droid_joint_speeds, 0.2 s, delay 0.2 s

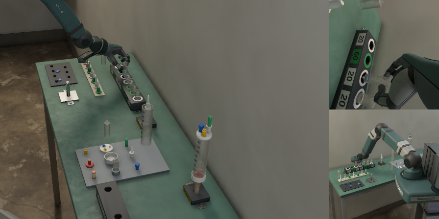R joints 58 63 86 -26 -56, 420 -619 81, -16 -68 -71, 96 -29 6, 8, tips 18 31 106, 18 62 108, 6 45 65. Torso joints 771. Base. Camera -1209 -820 980, 83 2 -56, 6 -100 6

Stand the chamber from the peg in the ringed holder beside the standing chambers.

[0.00, 0.13, -0.07, -0.06, 0.00, 0.96, 0.000, 0.000, 0.000, 0.000, 0.000, 0.000, 0.000, 0.000, 0.000, 0.000, 0.000, 0.000, 0.00]
